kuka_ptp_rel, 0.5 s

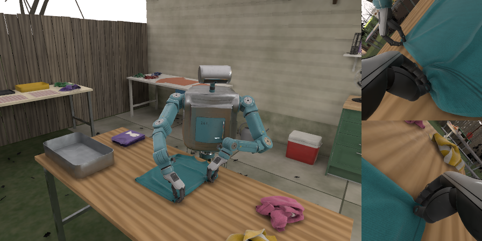R joints 81 16 -66 31 91 -55 -46, 699 -175 814, 0 0 -100, 65 76 0, 2, tips 16 40 122, 21 55 124, 4 58 124. L joints 55 20 -57 99 41 -70 12, 516 9 814, 1 0 -100, -67 74 0, 0, tips 16 -42 122, 21 -57 124, 4 -58 124. Torso joints 245. Base. Camera 1657 -106 1576, -94 -6 -34, -7 100 2

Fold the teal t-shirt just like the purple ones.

R: PTP_REL {A1 0.15, A2 0.66, A3 -0.13, A4 1.39, A5 -0.31, A6 -0.27, A7 1.02}
R: GRIP(0.0)
R: SET_thumb({thumb_x -0.7, thumb_y 2.4, thumb_z 0.3})
R: SET_index({index_x 0.3, index_y -1.2, index_z 0.3})
R: SET_middle({middle_x -0.1, middle_y -2.4, middle_z -0.3})
L: PTP_REL {A1 0.93, A2 1.15, A3 1.02, A4 1.16, A5 1.68, A6 -1.23, A7 -0.38}
